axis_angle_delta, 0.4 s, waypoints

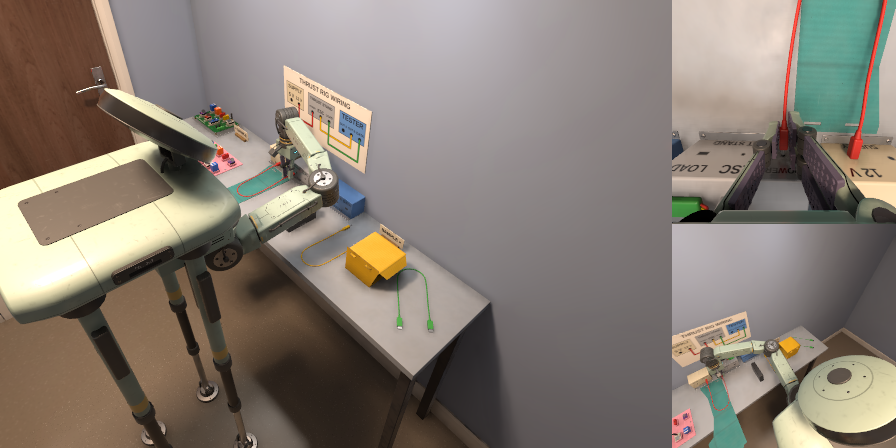R 694 286 49, -1 0 -100, -3 100 0, 10. Base. Camera -142 -830 1044, 53 52 -67, 74 -67 5

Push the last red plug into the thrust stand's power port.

position: 1.0 0.0 0.0; rotation: -0.05 -0.98 -0.22 0.1; gripper: 0.0
base: 0.0 0.0 0.0
